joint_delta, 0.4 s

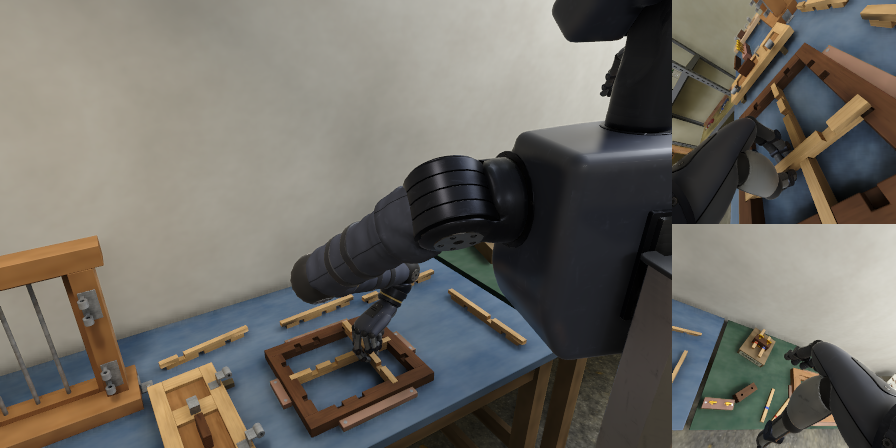R joints 120 68 -77 112 -90 97 -136, 459 -312 1485, 0 0 -100, 100 0 0, 96, tips 15 -12 123, 21 106 124, 4 106 125, -13 107 122, -28 104 102. L joints 42 34 -78 84 50 -110 162, 392 265 917, -17 -4 -99, 37 -93 -3, 10, tips 15 -33 124, 24 -58 125, 6 -59 126, -10 -41 61, -21 -40 55. Torso joints 931. Base. Camera -445 432 1653, 90 -10 -41, -13 -99 -4

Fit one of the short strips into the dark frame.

R500497500498500500500500t500500500 L496496498489496509495490t503495499i499504499m500502500r500500500l500500500 B500500500
